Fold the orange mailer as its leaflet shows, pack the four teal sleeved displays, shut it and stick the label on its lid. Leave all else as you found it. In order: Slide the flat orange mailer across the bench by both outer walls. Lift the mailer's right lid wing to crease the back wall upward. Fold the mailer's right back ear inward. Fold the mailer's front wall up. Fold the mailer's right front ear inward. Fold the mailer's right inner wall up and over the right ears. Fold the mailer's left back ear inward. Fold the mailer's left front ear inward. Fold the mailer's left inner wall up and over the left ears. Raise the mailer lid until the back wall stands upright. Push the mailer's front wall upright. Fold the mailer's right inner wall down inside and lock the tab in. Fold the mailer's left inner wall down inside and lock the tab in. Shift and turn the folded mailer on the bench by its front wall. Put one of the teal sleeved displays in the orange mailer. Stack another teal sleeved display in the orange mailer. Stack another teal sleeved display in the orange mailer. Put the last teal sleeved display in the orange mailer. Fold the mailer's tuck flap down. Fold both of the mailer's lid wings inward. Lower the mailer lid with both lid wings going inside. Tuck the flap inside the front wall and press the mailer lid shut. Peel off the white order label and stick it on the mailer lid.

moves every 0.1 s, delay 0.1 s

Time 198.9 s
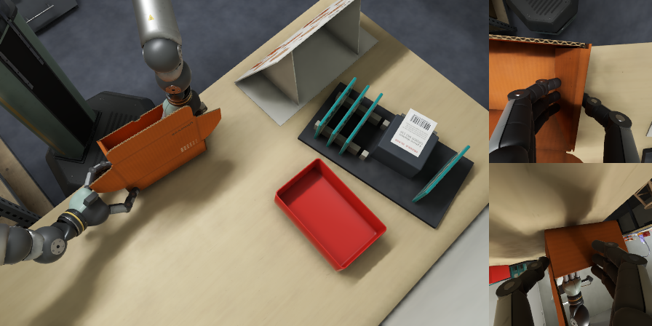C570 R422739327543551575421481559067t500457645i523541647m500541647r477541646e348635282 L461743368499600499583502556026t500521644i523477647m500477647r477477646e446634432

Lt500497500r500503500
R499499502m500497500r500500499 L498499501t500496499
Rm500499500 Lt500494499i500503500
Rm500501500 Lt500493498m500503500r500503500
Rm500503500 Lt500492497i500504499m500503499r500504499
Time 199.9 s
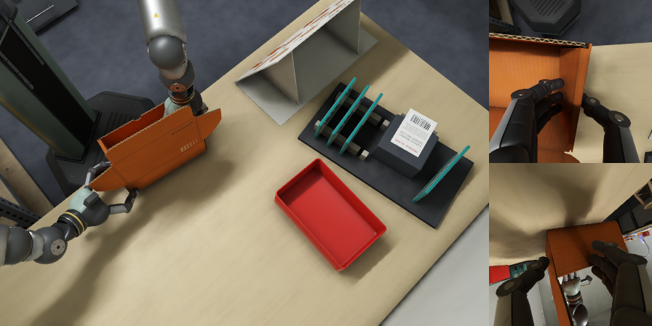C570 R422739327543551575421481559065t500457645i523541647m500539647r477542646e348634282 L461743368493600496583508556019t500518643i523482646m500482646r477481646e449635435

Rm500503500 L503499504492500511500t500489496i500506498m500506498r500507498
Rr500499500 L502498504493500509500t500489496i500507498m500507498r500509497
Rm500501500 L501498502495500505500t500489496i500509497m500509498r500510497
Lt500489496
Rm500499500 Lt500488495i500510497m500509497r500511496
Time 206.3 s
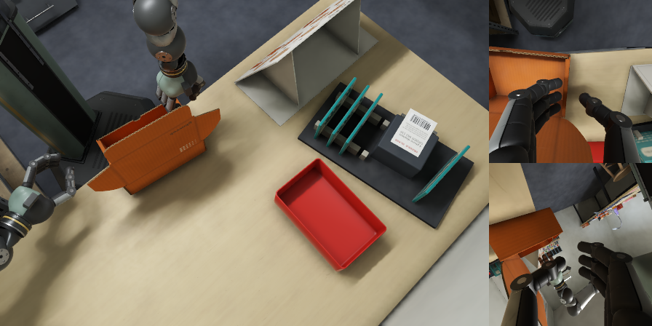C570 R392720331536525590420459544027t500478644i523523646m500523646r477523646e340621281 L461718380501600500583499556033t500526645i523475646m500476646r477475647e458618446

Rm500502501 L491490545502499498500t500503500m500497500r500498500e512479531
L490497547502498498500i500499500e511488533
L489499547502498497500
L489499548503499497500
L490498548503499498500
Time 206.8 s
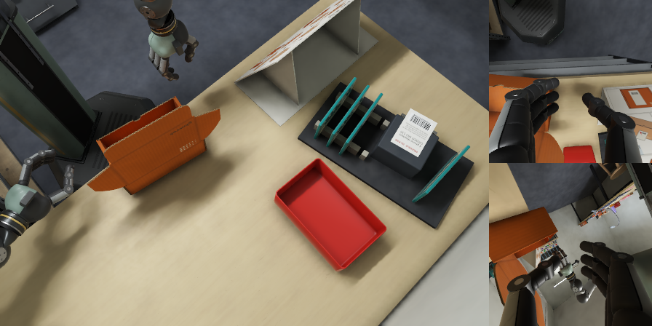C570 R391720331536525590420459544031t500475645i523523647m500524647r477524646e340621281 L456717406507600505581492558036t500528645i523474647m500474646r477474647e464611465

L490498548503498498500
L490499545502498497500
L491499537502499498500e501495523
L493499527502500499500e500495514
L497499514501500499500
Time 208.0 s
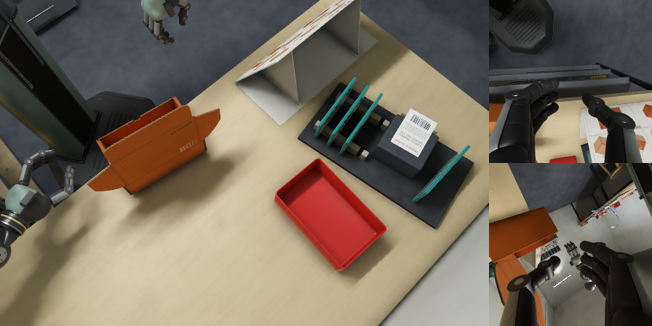C570 R391720331536525590420459544031t500475645i523523647m500524647r477524646e340621281 L453716426511599508579487559037t500528645i523474647m500474646r477474647e465609481

hold
hold
hold
B501503499
B504510495
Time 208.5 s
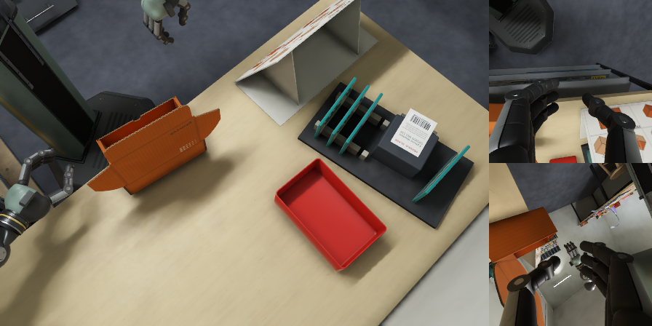C570 R391720332536525590420459544031t500475645i523523647m500524647r477524646e340621281 L453716426511599508579486559037t500528645i523474647m500474646r477474647e465609481

B508522490
B512534485
B515543481
B519550478
R500499502 B521556475
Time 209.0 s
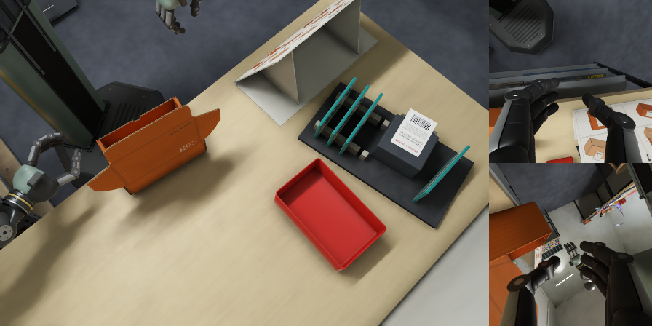C570 R397720349542525587423459549031t500475645i523523647m500524647r477524646e342621299 L466716439511599507583487554037t500528645i523474647m500474646r477474647e479609492

B522559473
B522560473
B522559474
B520555476
B519550478
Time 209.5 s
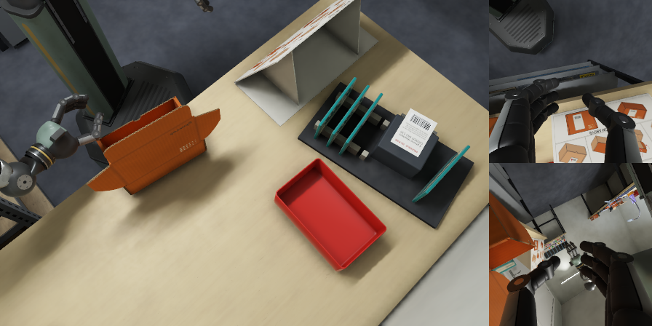C570 R407720371550525583428459556031t500475645i523523647m500524647r477524646e348621329 L483716454512599506588487546037t500528645i523474647m500474646r477474647e504609506

B516542481
B512532485
B508522490
B504511495
B501503496
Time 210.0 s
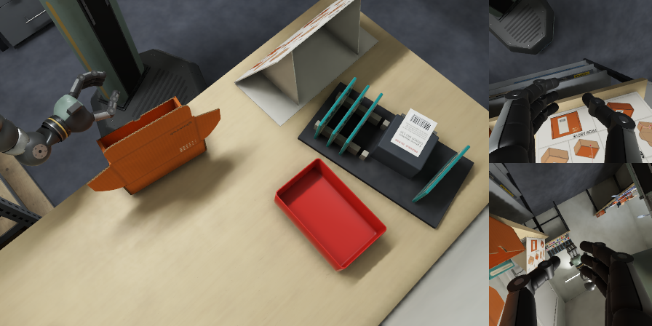C570 R414720383554525580431459559031t500475645i523523647m500524647r477524646e352621343 L494716462512599505590487542037t500528645i523474647m500474646r477474647e517609513

B500501492
B502503485
B504506477
B505508469
B506510462
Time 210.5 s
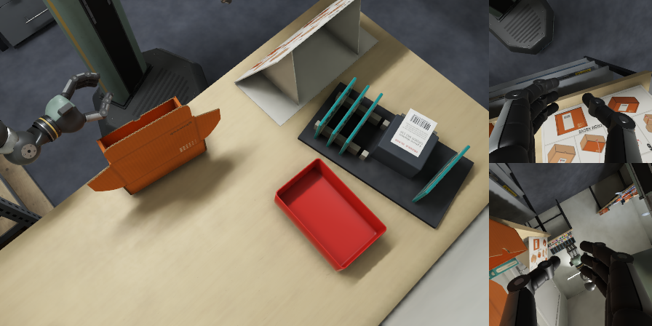C570 R408720382559525577435459564031t500475645i523523647m500524647r477524646e344621348 L494716456513599505593487535037t500528645i523474647m500474646r477474647e520609506

B507512456
B508513451
B509514445
B510515439
B511516433
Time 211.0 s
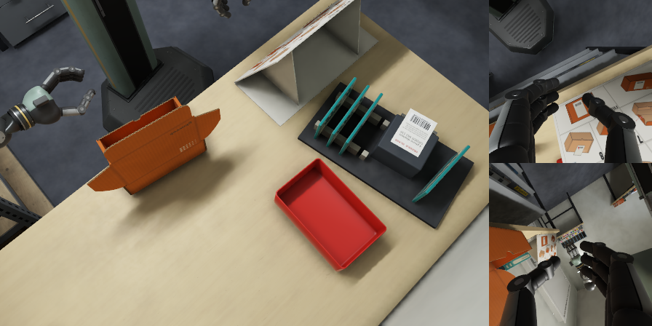C570 R393720386575525561451459577031t500475645i523523647m500524647r477524646e326621364 L493716439513599502598487514037t500528645i523474647m500474646r477474647e529609484

B511517429
B512518426
B512519423
B513519421
B513520419
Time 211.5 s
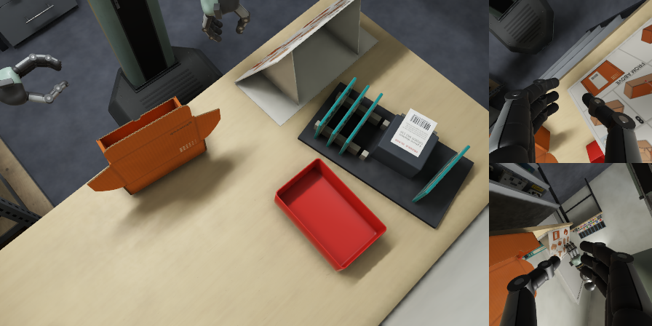C570 R376720396589525537475459588031t500475645i523523647m500524647r477524646e305621394 L486716418513599498598487485037t500528645i523474647m500474646r477474647e534609451

B514520418
B514521416
B514520418
B513520418
B513520419
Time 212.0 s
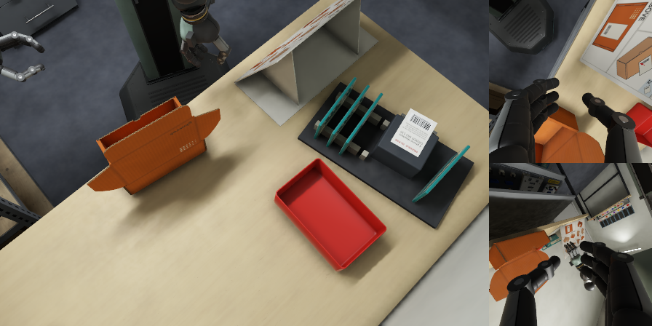C570 R362720410596525510501459591031t500475645i523523647m500524647r477524646e293621432 L474716400512599494590487458037t500528645i523474647m500474646r477474647e528609415

B513519421
B513518424
B512518428
B511517433
B510515438
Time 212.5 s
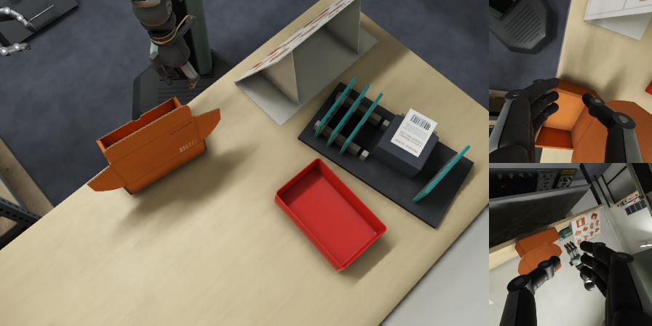C570 R353720427595525483526459587031t500475645i523523647m500524647r477524646e292621467 L458716386510599491574487434037t500528645i523474647m500474646r477474647e514609385

B509514442
B508513448
B507512455
B506510461
B505508467
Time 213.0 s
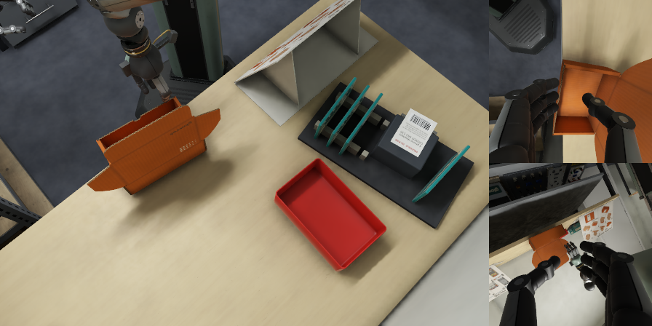C570 R349720440590525464543459580031t500475645i523523647m500524647r477524646e298621490 L444716379508599489560487421037t500528645i523474647m500474646r477474647e500609368

B504506475
B503504482
B501503489
hold
hold
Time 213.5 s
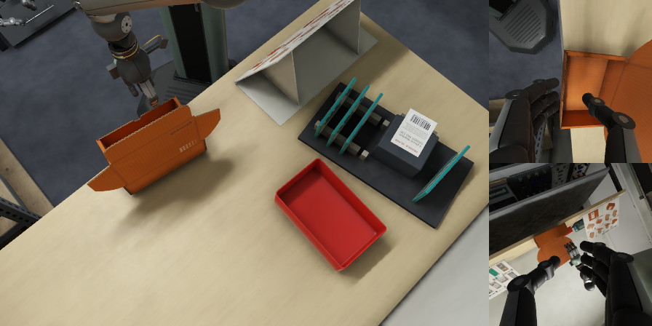C570 R349720444588525460547459578031t500475645i523523647m500524647r477524646e301621498 L440716378508599489556487418037t500528645i523474647m500474646r477474647e495609363

hold
hold
hold
R501500501 L501501501
R501506501e500507500 L501506501e499507500
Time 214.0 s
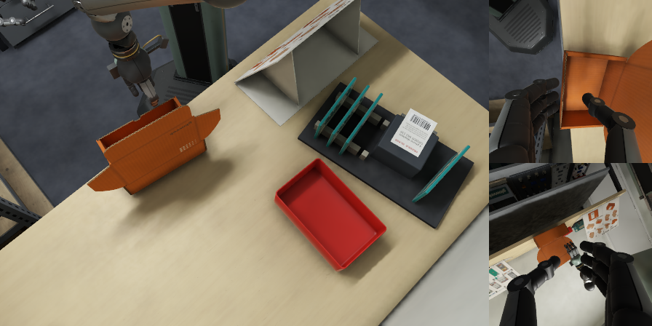C570 R349720444588525460547459578031t500475645i523523647m500524647r477524646e300622498 L440716378508599489556487418037t500528645i523474647m500474646r477474647e495609363

R502514501e500516500 L502514501e499515500
R502520501e500522500 L502520501e499521500
R501522501e500523500 L501522500e499523500
R501519500e500521500 L501520500e499521500
R501514501e500516500 L501514501e499516500
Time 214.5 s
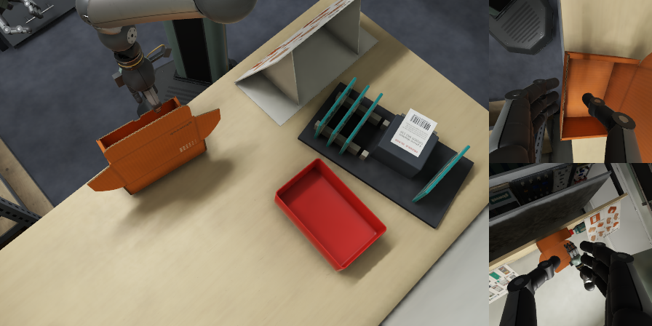C570 R349732444588525460547459578031t500475645i523523647m500524647r477524646e300632498 L441728378508599489556487418037t500528645i523474647m500474646r477474647e495620363

hold
hold
hold
hold
hold
L503504498500501500500t500498500i500502500m500502500r500502500
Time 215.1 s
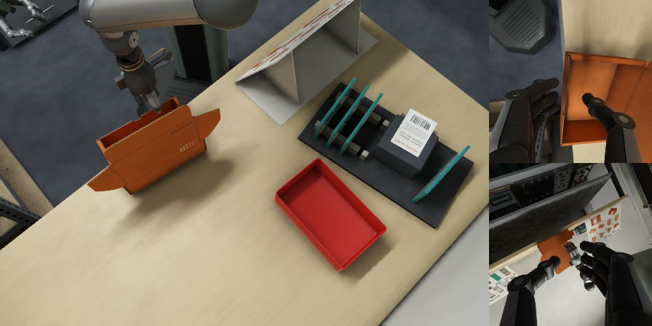C570 R349732444588525460547459578031t500475645i523523647m500524647r477524646e300634498 L441728378508599489556487418037t500528645i523474647m500474646r477474647e495621363

L505509496t500497500m500501500
L506512496500501500500t500491498i500505499m500505499r500505499
L505514496499502500500t500498500i500502500m500502500r500503500
L503514498t500496500i500505500m500504500r500505500
L502512500t500497501i500499501m500504501r500499501
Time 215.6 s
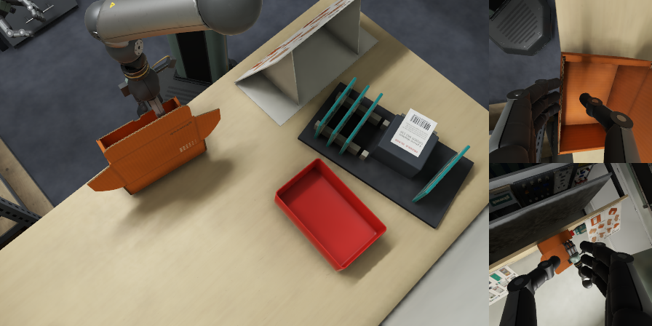C570 R349732444588525460547459578031t500475645i523523647m500524647r477524646e300634498 L442735376508599488554486417028t500523644i523477646m500477646r477478647e496625363

L501511501i500499500r500499500
L501510501t500497499i500502499m500501499r500503499
L502506500t500490496i500508498m500505498r500508498
L502502500t500484493i500512497m500508497r500512497
L501501501t500482492i500511497m500510497r500512497
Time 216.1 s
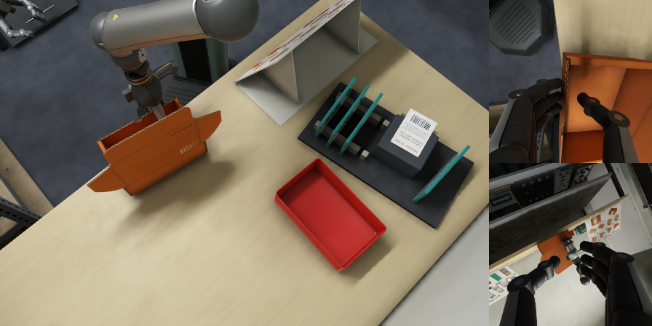C570 R349732444588525460547459578031t500475645i523523647m500524647r477524646e300634498 L442739376508599488554486417017t500517643i523482646m500481645r477482646e495628363

L501502501t500486494i500509498m500508498r500510497
Lt500491497i500506499m500506499r500507498
L501501501i500506499m500505499r500507498
Lt500492497m500505499r500507498
Li500506498m500505499r500508498
Lt500491496m500505499
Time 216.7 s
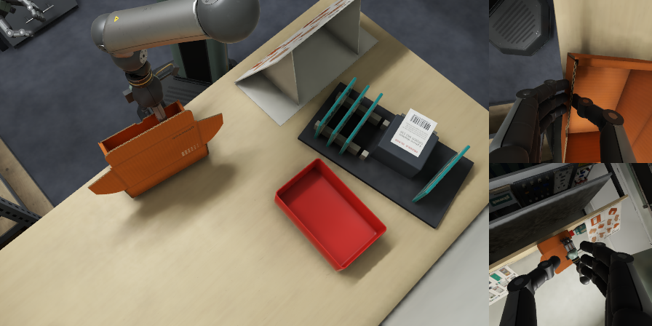C570 R349732444588525460547459578031t500475645i523523647m500524647r477524646e300634498 L442740376507599488554486417000t500506640i523490644m500489644r477489645e495629363

Li500506498
R501499500 Lt500490496m500506498
L501501500500500500500
Li500507498r500508497
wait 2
L505501498500503500500
L510501496500507500500
L515501493500511500500
L518501492500513500500
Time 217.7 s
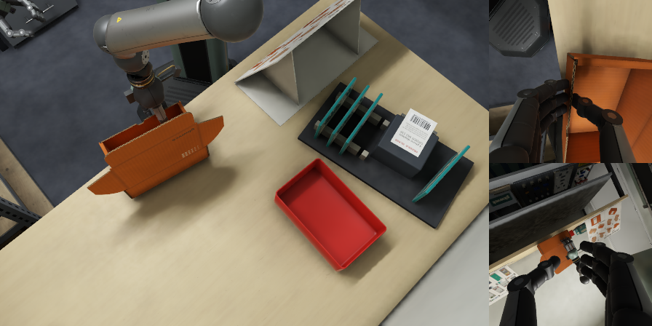C570 R349732444588525460547459578031t500475645i523523647m500524647r477524646e300634498 L444740374506599488548487413000t500506640i523490645m500489645r477490645e499628363

L520501491499514500500
L520501490499514499500
L519501491500514499500t500489495i500509497m500507498r500507498e516493502
L518500491500514500500e518492502
L518500491500515500500
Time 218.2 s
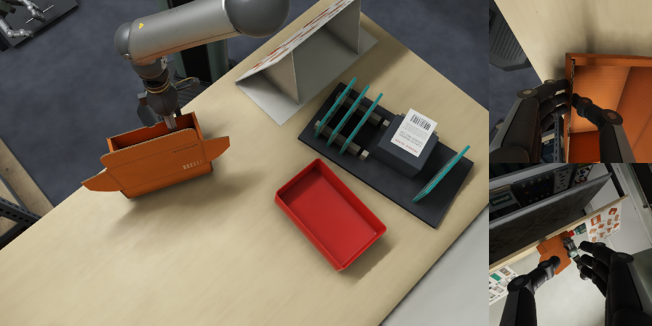C570 R349733444588525460547459578031t500475645i523523647m500524647r477524646e300634498 L453740369503599487524486404000t500506641i523489645m500490645r477490645e510624364

L519501491500515500500
L519501492500514500500t500488494i500509497r500508497e524501505
L519501492499514500500e527507506
L520500491499514500500e527505507
Re500501499 L520500491500514500500e525505508
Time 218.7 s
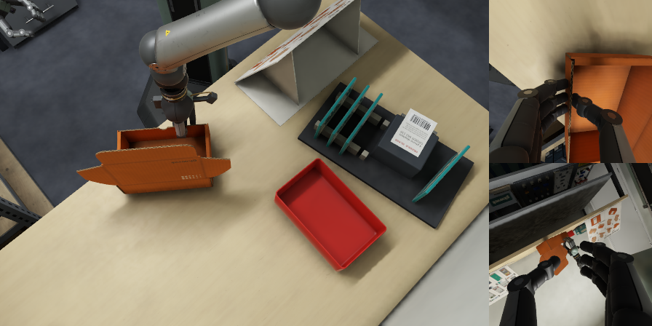C570 R349732444588525460547459578031t500475645i523523647m500524647r477524646e300634498 L461739364499599486498486401000t500506641i523489646m500490645r477491645e524625366

L515501492500511500500e521506506
L511501495499508500500e516507505
L506500498e509505503
L503500500500502500500t500487494i500510496
hold
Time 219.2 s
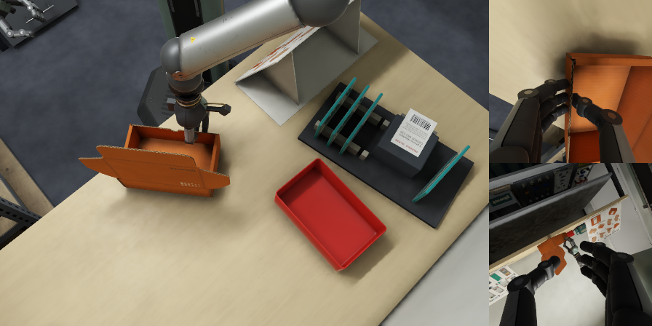C570 R349732444588525460547459578031t500475645i523523647m500524647r477524646e300634498 L467739361497599486483486402000t500507641i523489646m500490645r477491645e531627369

hold
Lt500490495i500508497m500505498r500505498
L501500501t500497498i500503499m500502499r500502499
Lt500501500i500499500m500499500r500499500
L501498501
L501491501t500501500i500499500m500499500r500499500
L502482501t500499500i500501500m500501500r500501500
L507474500500498500500t500501500i500499500m500499500r500499500
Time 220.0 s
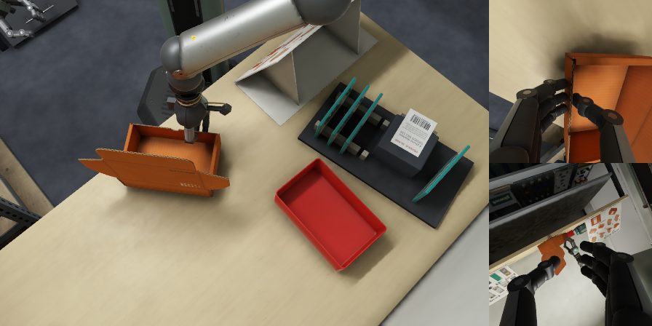C570 R349732444588525460547459578031t500475645i523523647m500524647r477524646e300634498 L467736360497599486482486403003t500509642i523487646m500488645r477489646e532624369

L517470499500496500500t500503500i500497500m500497500r500497500
L536475495501492502500t500503499
L554482492502488503500e551490532
L562486492503487503500m500499500
L562487492503487502500m500501500
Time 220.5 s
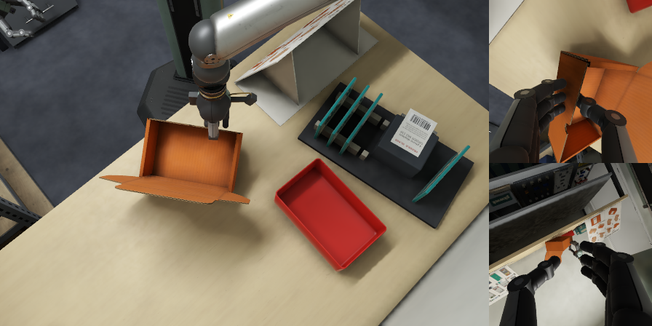C570 R349732444588525460547459578031t500475645i523523647m500524647r477524646e300634498 L492723356496599489502489401010t500513642i523485646m500485645r477485646e554618383

L561487492502487502500t500498499r500500499
L561487494502486502500
L561489501502485503500i500501500
L560491509501484504500t500497498r500503499
L559494521499480506500t500496499
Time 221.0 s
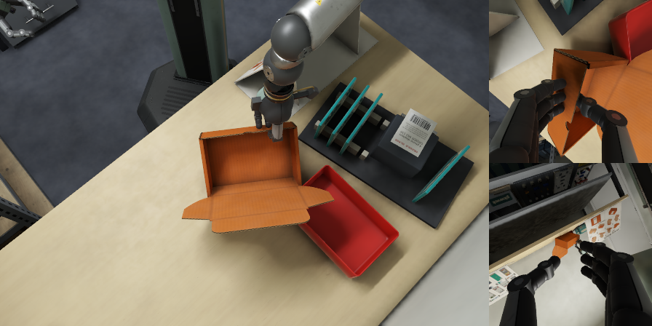C570 R349732444588525460547459578031t500475645i523523647m500524647r477524646e300634498 L521718355493599491527494404010t500513642i523485646m500485646r477485645e577623410

L555497531497478508500m500502499r500501500
L552499538496477509500
L550500542496477509500t500496498i500501499
L549501543497478509500t500496498r500502500e500511584
L548502542497478508500t500495498r500505499e493502577
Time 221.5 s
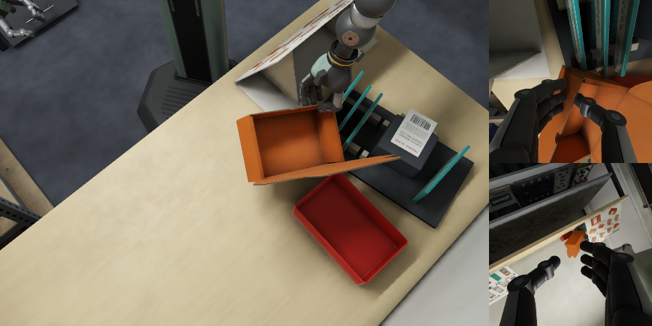C570 R349732444588525460547459578031t500475645i523523647m500524647r477524646e300634498 L550717373481596480564497424008t500512642i523486646m500487645r477482646e586635456

L540501534497482506500t500495498i500499500r500507499
L527500524498487505500t500502501m500499501r500501500
L514501513499493503500t500507503i500498501m500497501r500498501
Lt500508504r500497501
L500500499t500507503r500497501
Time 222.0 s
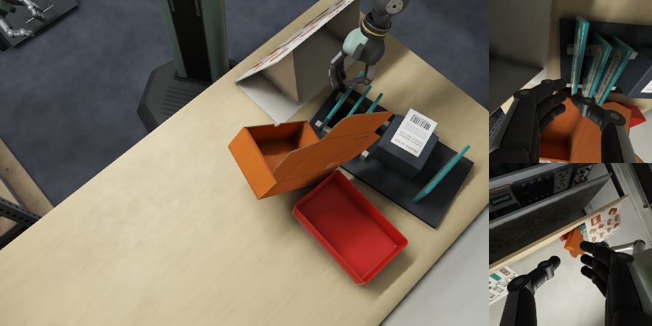C570 R349732444588525460547459578031t500475645i523523647m500524647r477524646e300634498 L563717384478594473579500439011t500513643i523484646m500485646r477485646e582636475

Lt500505502m500498501
hold
Li500499500
hold
L499500501
hold
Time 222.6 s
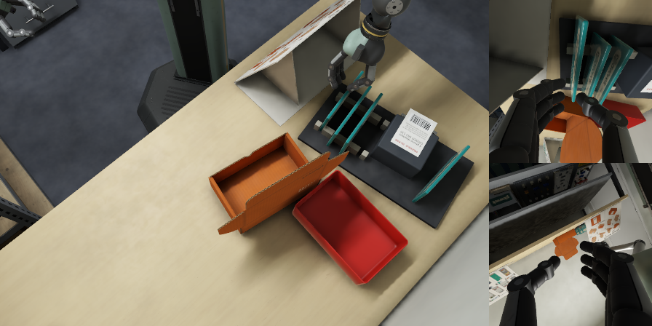C570 R349732444588525460547459578031t500475645i523523647m500524647r477524646e300634498 L563717383479594473579500438017t500518645i523483646m500483647r477484647e582636475

hold
hold
L496495488501502497500t500504500i500497500m500497500r500496500
L492490475503505494500t500508500i500493500m500493500r500493500
L487486463505507491500t500510500i500491500m500491500r500491500
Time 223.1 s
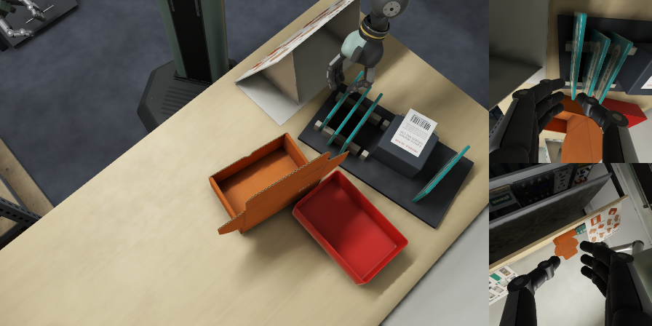C570 R349732444588525460547459578031t500475645i523523647m500524647r477524646e300634498 L561715379482595475576498436022t500521645i523481646m500481647r477481647e585634467

L483485456505508490500r500493500
L476489455505509489500
L470495460505509489500
L462504471504508491500
L457512480502507494500
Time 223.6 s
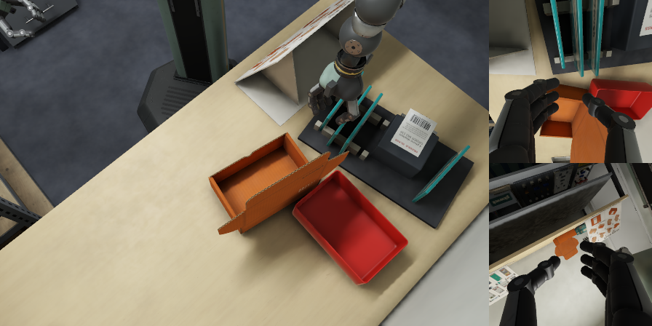C570 R349732444588525460547459578031t500475645i523523647m500524647r477524646e300634498 L546712357497599486564491424037t500528645i523474646m500474647r477474647e584627429

L455518487501507495500
L454520490501506495500
L454521491500506495500
L457520491500506496500e473501452
L465516493501505497500e476500461
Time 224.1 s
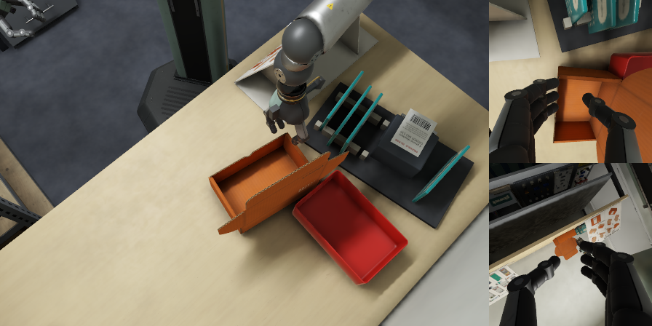C570 R349732444588525460547459578031t500475645i523523647m500524647r477524646e300634498 L521724352505599488554487417037t500528645i523474646m500474647r477474647e572628402

L475510494500503498500e480501472
L488505498500501499500
L497501501
hold
hold
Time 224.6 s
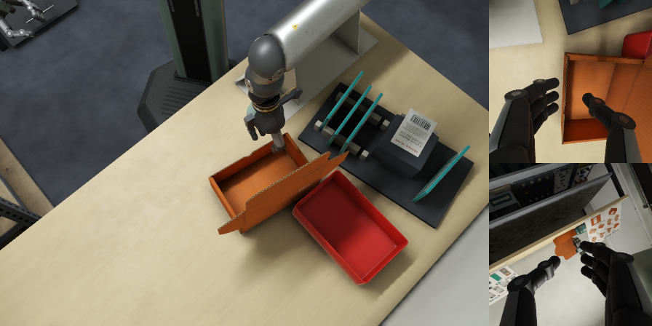C570 R349732444588525460547459578031t500475645i523523647m500524647r477524646e300634498 L514727351507599488551486415037t500528645i523474646m500474647r477474647e567628395

hold
hold
L500504501t500499500m500501500r500501500
L500509501t500495499i500502500m500503499r500503499
L500514501t500497500i500503500m500503500r500503500
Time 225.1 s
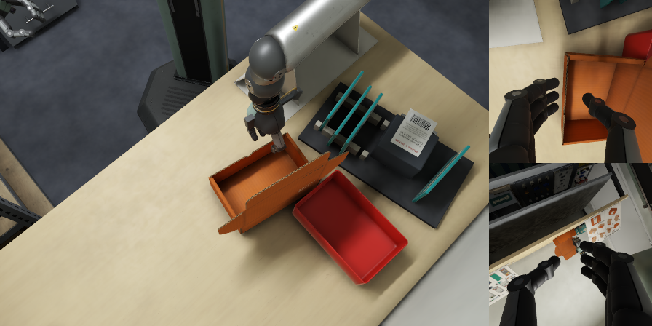C570 R349732444588525460547459578031t500475645i523523647m500524647r477524646e300634498 L514729350507599488551486415035t500527645i523474646m500474647r477474647e566629394

L500516501t500496500i500505500m500505500r500505500
L500514502t500496500m500504500r500504500
L500512501t500498500i500501500m500501500r500501500
L501511501t500492498i500503499m500503499r500504499
L501509501t500498500i500502500m500503500r500503500
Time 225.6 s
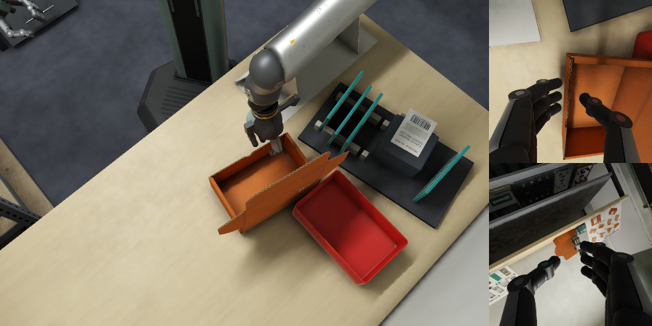C570 R349732444588525460547459578031t500475645i523523647m500524647r477524646e300634498 L513736351507599488551486415026t500522644i523478646m500479646r477479646e565632393

L500505501t500496500i500504500m500504500r500504500
Lt500498501m500504500r500504500
L501500501t500497501i500504500m500504500r500504500
L501501501t500497500i500504500m500504500r500504500
Lt500496500i500504500m500504500r500504500
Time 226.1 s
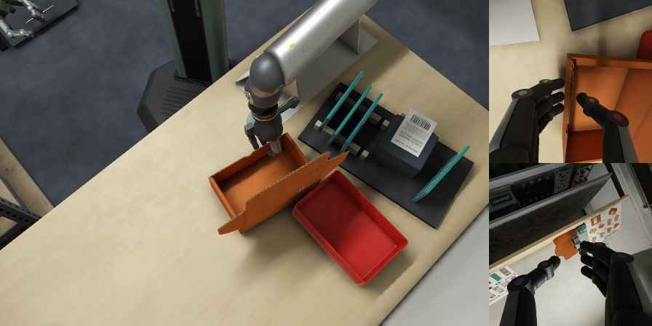C570 R349732444588525460547459578031t500475645i523523647m500524647r477524646e300634498 L513738351507599488551486415015t500517645i523484646m500485646r477485646e565632393

L500501500t500496500i500504500m500504500r500504500
L500501500t500496500i500504500m500504500r500504500
Lt500496500i500504500m500504500r500504500
L501500501t500496500i500504500m500504500r500504500
Lt500496500i500504500m500504500r500505500
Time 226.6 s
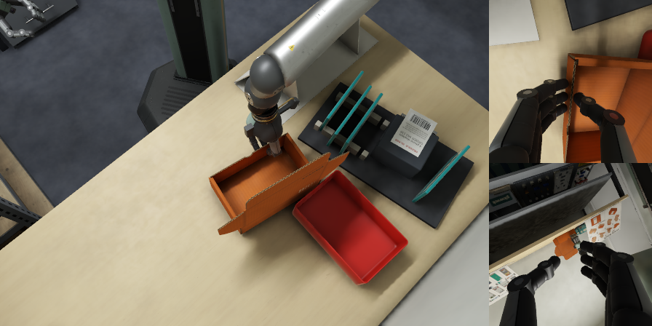C570 R349732444588525460547459578031t500475645i523523647m500524647r477524646e300634498 L513739351507599488551486415005t500513645i523489646m500490646r477490646e564633392

Lt500496500i500504500m500505500r500505500
Lt500496500i500504500m500505500r500505500
L499500501500501500500t500501500i500504500m500500501r500499500
L493500502500503500500t500497499i500501500m500502499r500502499
L485500503500507500500t500491496i500503499m500504498r500505498
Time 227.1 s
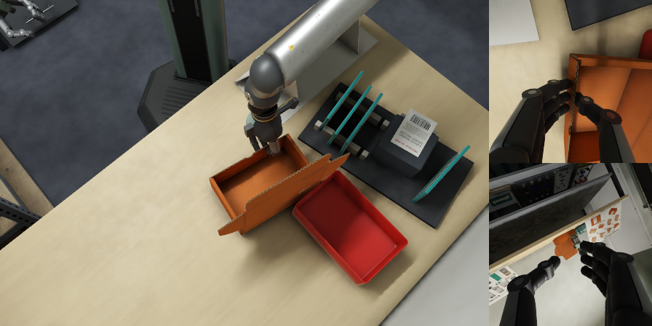C570 R349732444588525460547459578031t500475645i523523647m500524647r477524646e300634498 L512739351507599488549486414001t500512645i523493647m500493647r477493647e564633392

L478500505500510500500t500485492i500505497m500507496r500508496
L473499506500512500500t500484493i500507497r500507497
L471499507500513500500t500485493m500507497
L472499506500513500500i500507497e483499484
L472499507500513500500
